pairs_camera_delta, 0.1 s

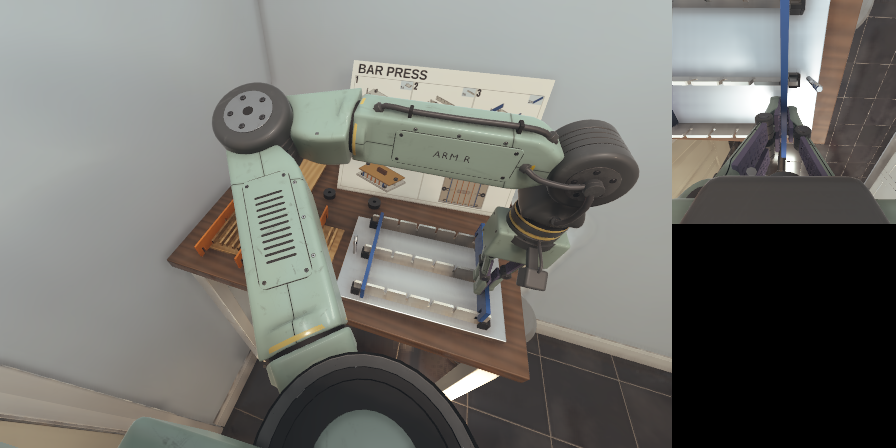R 258 97 476, 0 65 76, 96 22 -19, 6. Base. Head 14 50. Camera 1344, 0 -65 -76

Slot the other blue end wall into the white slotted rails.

position x=+0 y=+10 z=+10 grip=-6 | base forward=+0 left=+0 turn_left=+0.0
